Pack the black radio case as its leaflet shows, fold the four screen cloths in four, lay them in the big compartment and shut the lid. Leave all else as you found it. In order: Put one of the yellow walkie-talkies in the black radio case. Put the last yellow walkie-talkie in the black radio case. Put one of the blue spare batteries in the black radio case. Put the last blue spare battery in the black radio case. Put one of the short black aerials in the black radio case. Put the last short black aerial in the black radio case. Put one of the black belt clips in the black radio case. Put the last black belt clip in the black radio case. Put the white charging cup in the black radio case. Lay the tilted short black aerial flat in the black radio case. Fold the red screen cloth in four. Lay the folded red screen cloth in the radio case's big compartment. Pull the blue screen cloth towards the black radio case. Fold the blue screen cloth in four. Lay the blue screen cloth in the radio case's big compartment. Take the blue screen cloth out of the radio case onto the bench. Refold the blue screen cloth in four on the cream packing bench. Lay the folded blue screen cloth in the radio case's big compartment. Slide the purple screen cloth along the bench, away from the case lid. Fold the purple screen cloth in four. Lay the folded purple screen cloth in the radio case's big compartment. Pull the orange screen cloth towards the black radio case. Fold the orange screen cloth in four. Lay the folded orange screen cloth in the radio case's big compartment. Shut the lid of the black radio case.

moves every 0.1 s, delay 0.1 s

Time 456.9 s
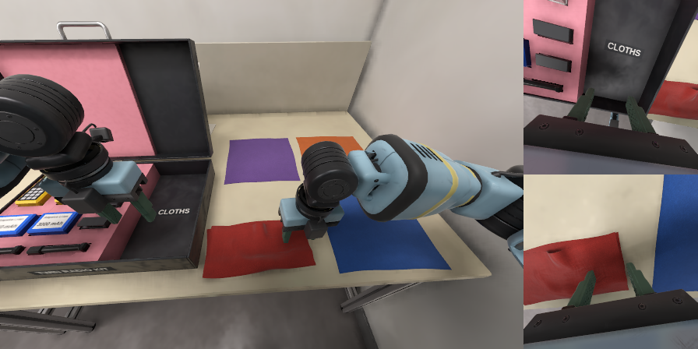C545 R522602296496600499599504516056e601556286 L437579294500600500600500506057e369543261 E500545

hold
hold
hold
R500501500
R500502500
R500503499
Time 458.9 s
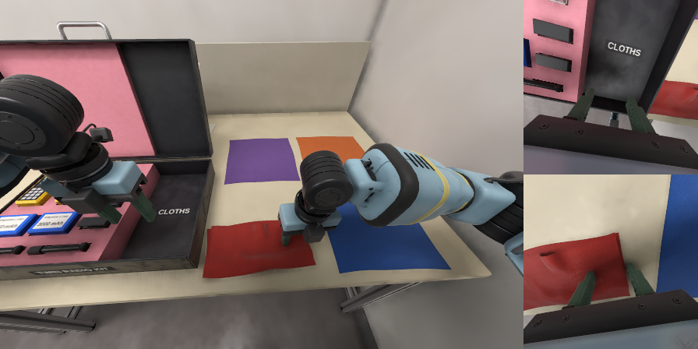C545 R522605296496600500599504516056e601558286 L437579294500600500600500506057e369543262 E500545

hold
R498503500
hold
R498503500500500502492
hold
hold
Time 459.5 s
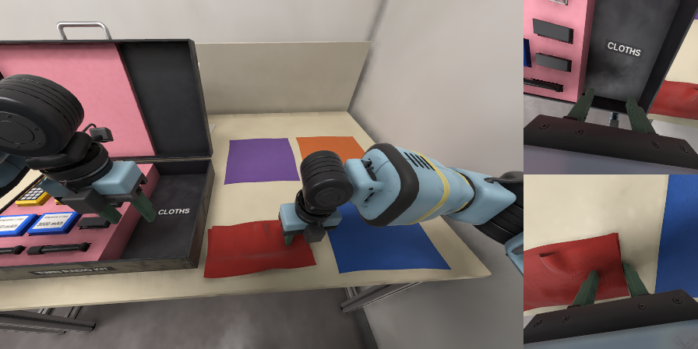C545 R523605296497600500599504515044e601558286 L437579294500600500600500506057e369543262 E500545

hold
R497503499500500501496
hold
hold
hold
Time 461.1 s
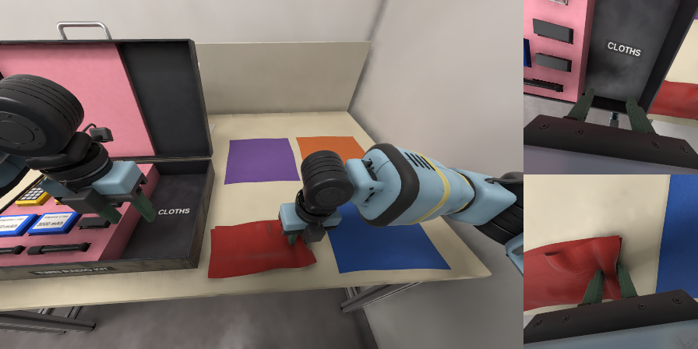C545 R522605296496600499599504515025e601558286 L437579294500600500600500506057e369543262 E500545

hold
R499503500500500501494
hold
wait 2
R500503500500500500490
R500503500500500499490
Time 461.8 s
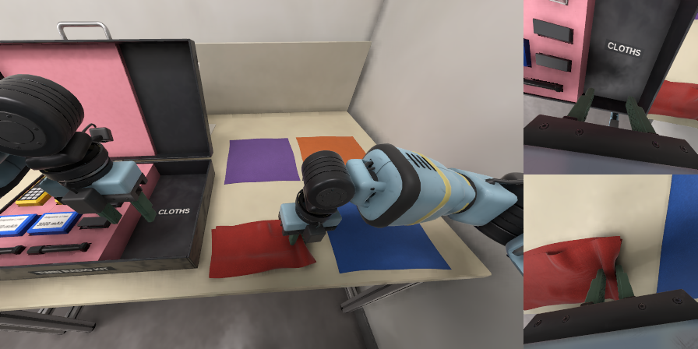C545 R522605296495600499599505515014e601558286 L437579294500600500600500506057e369543262 E500545

R500503500500500499493
R500503500500500500493
R500504500500500500494
hold
R501503500
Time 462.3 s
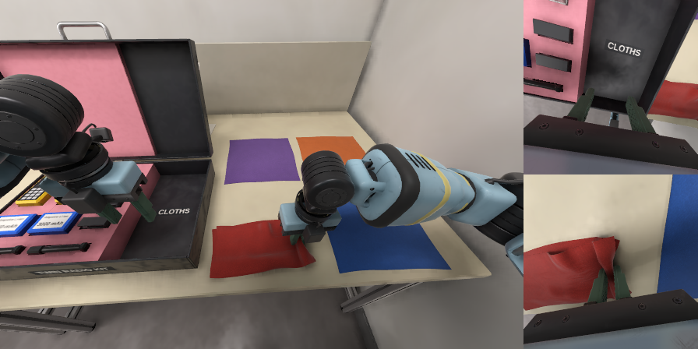C545 R522605296495600499599505515013e601558286 L437579294500600500600500506057e369543262 E500545

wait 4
R498499500
R497497500500500498500
R495493500
R493489499500501498500
R491487498500501497500
R491487499
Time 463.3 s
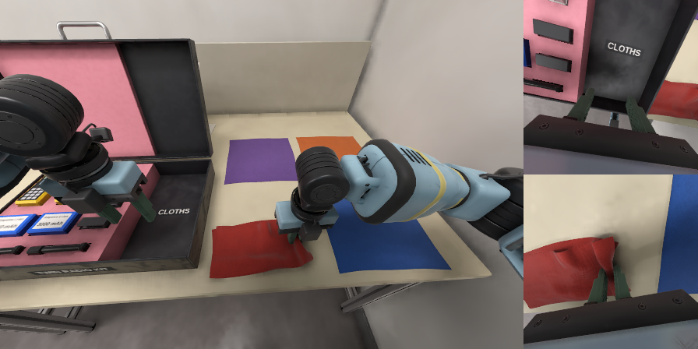C545 R519601295498600499599502515013e596556289 L437579294500600500600500506057e369543262 E500545

R490487499500500499500
R490488499
R489488499
R489488499
R488489499
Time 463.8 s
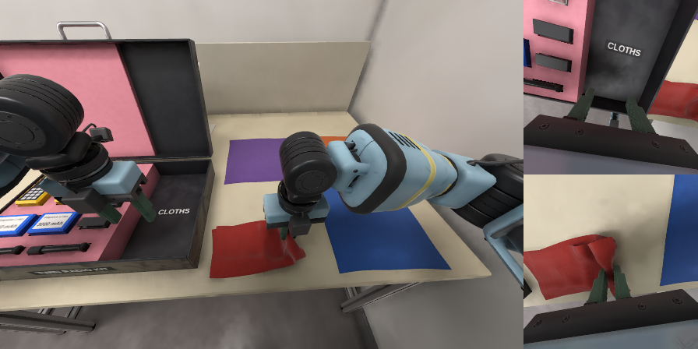C545 R514595295500600500599500515013e590552292 L437579294500600500600500506057e369543261 E500545

R488490499
R487491498
R487492498
R487493499
R488495499
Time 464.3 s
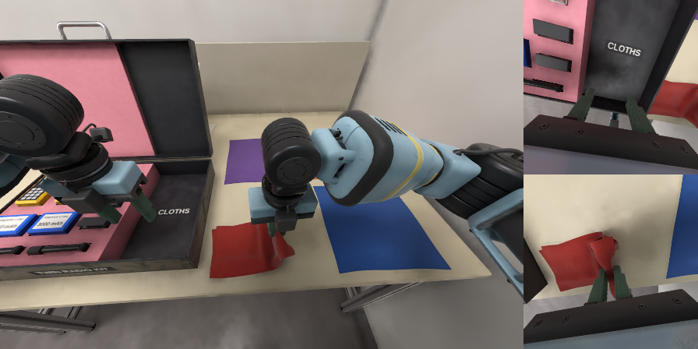C545 R507590294500600500599500514013e582549294 L437579294500600500600500506057e369543261 E500545

R490497499
R493498499
R496499500
hold
R500500500
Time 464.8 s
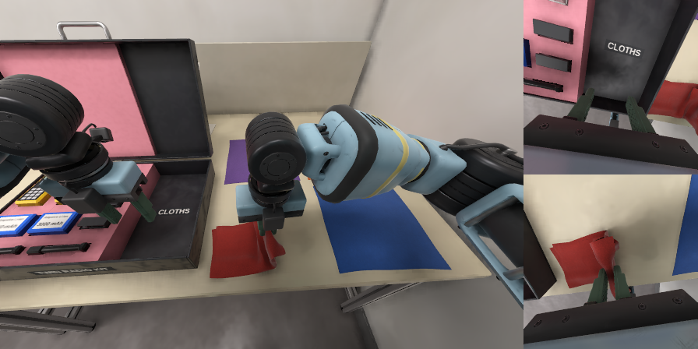C545 R503588293500600500599500514013e579549295 L437579294500600500600500506057e369543261 E500545

hold
hold
R496500499
R492500499
R489501498501499500500
R487502498
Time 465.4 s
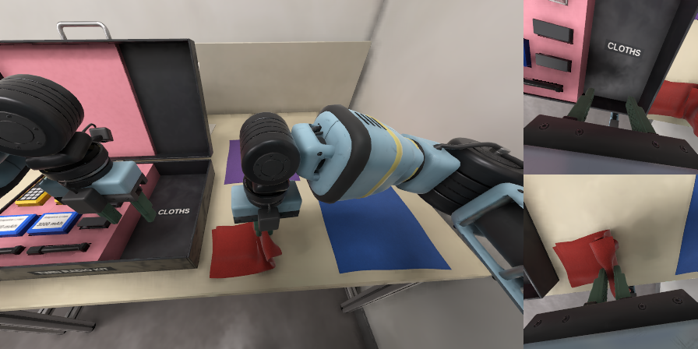C545 R500588293500600500599500515013e576549295 L437579294500600500600500506057e369543261 E500545

R485504498
R485507498
R486509498e487501501
R487510499
R487511499
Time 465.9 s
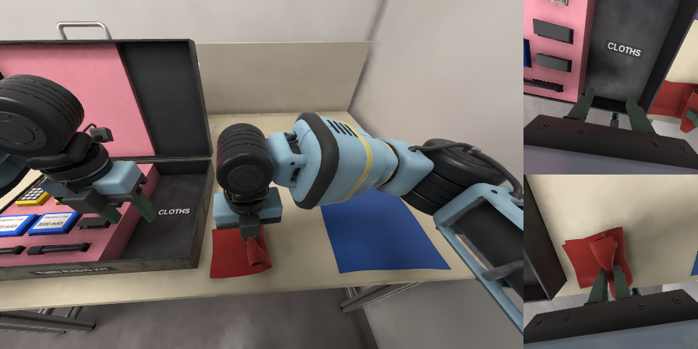C545 R493592292501600501599499515013e570550296 L437579294500600500600500506057e369543261 E500545

R487513498
R488513498
R489512499
R490511499
R491510499
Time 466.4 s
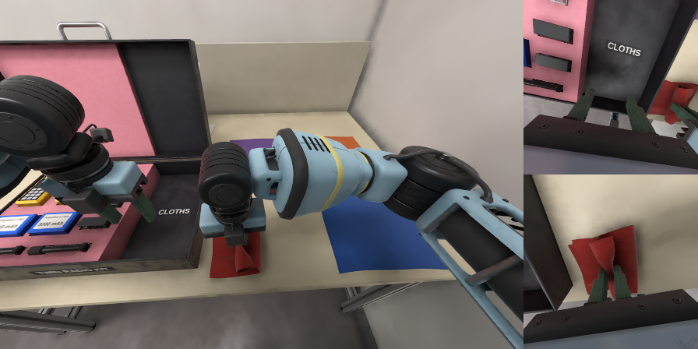C545 R486599291500600501599500515013e563553296 L437579294500600500600500506057e369543261 E500545

R493508499
R495506499
hold
R499501500
hold
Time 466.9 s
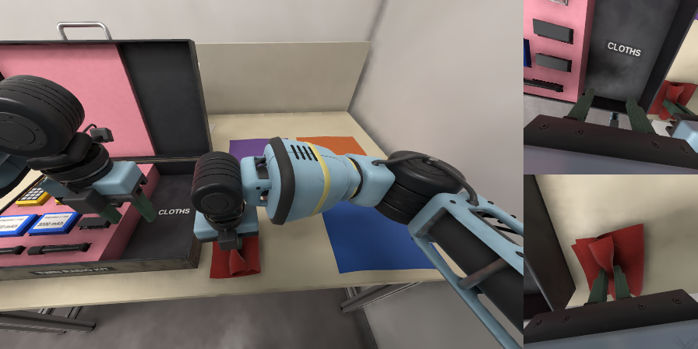C545 R484602291500600501599500515013e561555296 L437579294500600500600500506057e369543261 E500545

hold
R500500500500500500537
hold
hold
hold
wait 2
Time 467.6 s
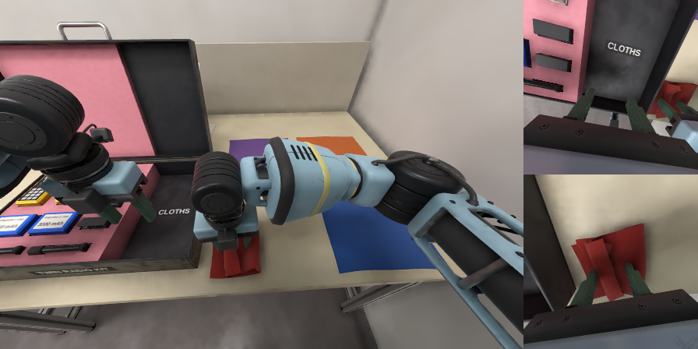C545 R484602291500600501599500515050e561555296 L437579294500600500600500506057e369543261 E500545

hold
hold
R500493500 L504500500
R500484500 L509500500500500500497
R502478501500499500500 L514500500
R505476502500497500504 L517500500
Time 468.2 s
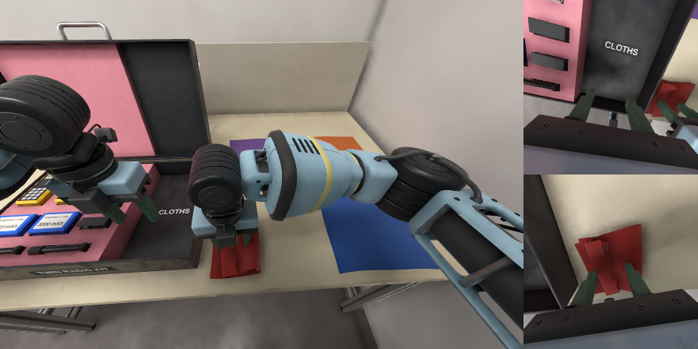C545 R484596291500600501599500516050e561552296 L440579294500600500600500506054e371543264 E500545

R513482504500492500500 L519500500501499500500
R521490505500488500504 L520501499
R526494507499485500500 L520501499500500500500
R527495508500484500504e527495499 L520500499500500500497
R528497508500484500500 L520500499
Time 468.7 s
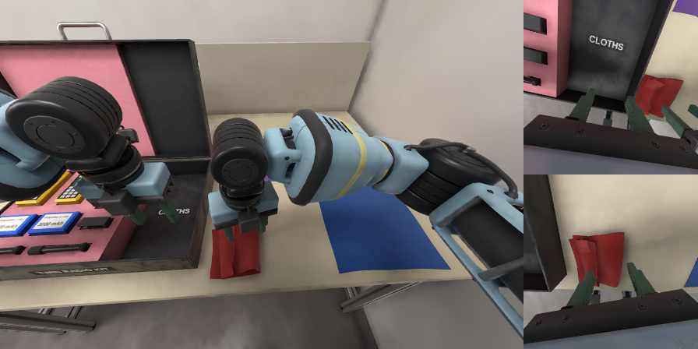C545 R495589294500600500593500537062e572548296 L451579294500600500600500507051e379543273 E500545

R528497507500484499504 L520501498
R527496507500484500500 L520500498e514494512
R527497507500484500504 L520501499e513491511
R527497507500484500500 L521501499e515494512
R526498507500485499503 L520502499499500499497e517499512
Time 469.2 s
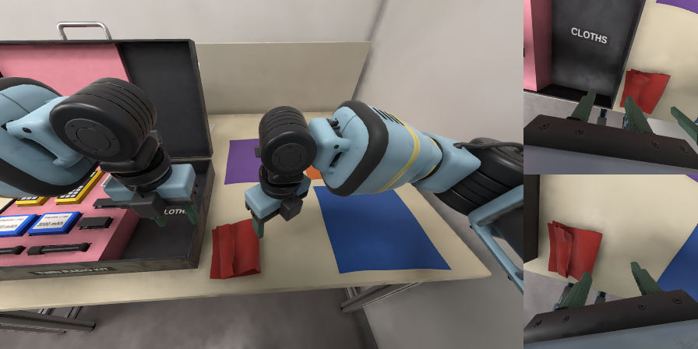C545 R510588298499600500577501564070e586548293 L462580293500600501600500507051e387541280 E500545

R524499507500485499500 L520503499500500499497e516499511
R522501507500484500503 L519505499500499500500
R521501507500484500500 L519506500
R520501507500484500500 L519507500500499500500
R519502507500484499500 L519507499
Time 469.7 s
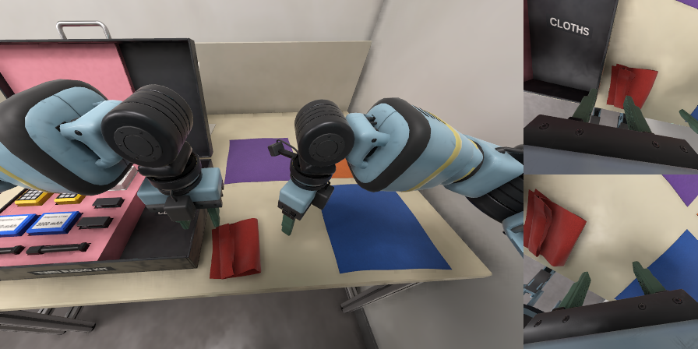C545 R522587302500600499555501584076e597548289 L472582293500600500600500508048e396541286 E500545

R519502506501484499505 L519507500500499500500
R520502506501484500500 L519507500500498499500
R520502506500484500503 L519506499
R519502507500485500500 L519506500500499500500
R519501507500485500503 L519507500500499500500
